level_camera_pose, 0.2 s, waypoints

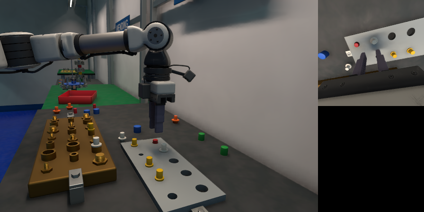R -2 175 521, 0 100 0, 40 -1 -91, 26. Base. Camera 256, 1 23 97, 100 -3 0
R499544380500600500540499409026 B500500500

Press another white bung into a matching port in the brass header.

R504547379501600500540500408026
